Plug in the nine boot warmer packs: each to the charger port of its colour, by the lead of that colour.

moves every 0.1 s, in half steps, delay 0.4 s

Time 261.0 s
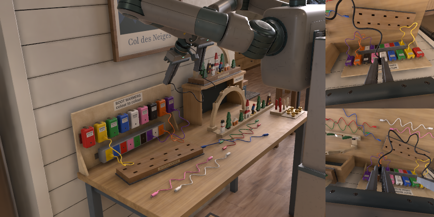C519 R533595647481597517433500426011e600516697 L495602621463586534434500425012e470511538

hold
hold
L494506499
hold
hold
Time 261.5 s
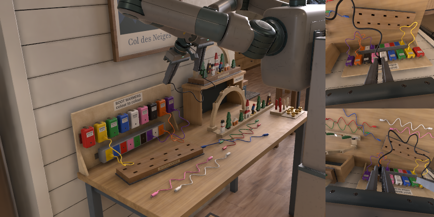C519 R533595646481597517433500426011e600516697 L495602621463586534433500426012e470511537

hold
hold
R496508499 L496508499
R496518499e508504503 L496518499e505502511
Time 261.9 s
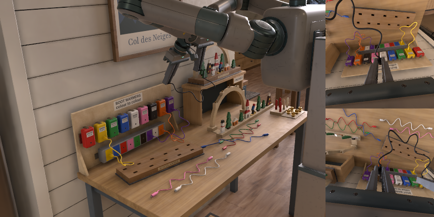C519 R533595647481597517433500426011e600516697 L495602621463586534433500426012e470511537

R496532501e510518503 L496530499e505514511
R496544501e510532503 L496544499e505528511
R496552501e509544505 L496554501e502540512
R496560499e507550505 L498562502e500548514
R498558500e507550505 L498558502e502548512
R498558500e507550505 L498558500e503548510
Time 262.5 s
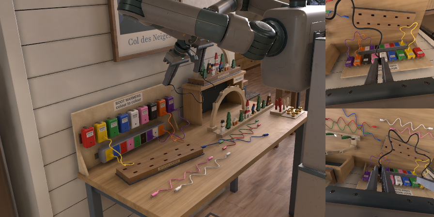C519 R533598646481597517433500426011e600519697 L495605621463586534433500425012e470514537

R498552500e509546505 L496552499e503544507
R496552499e507546505 L496554499e503544508
R496550499e508544503 L496550499e503542508
R496550501e508544503 L496550499e503540508
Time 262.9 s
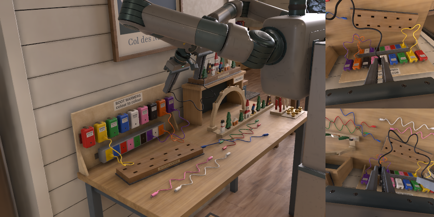C519 R533607647481597517433500426011e599528697 L495615621463586534433500425012e470524538

R496550501e507544505 L496550499e503540508
R496546501e509542505 L498546500e503538508
R498548500e508542503 L498548500e503538508
R498548500e508542503 L498548502e503538507
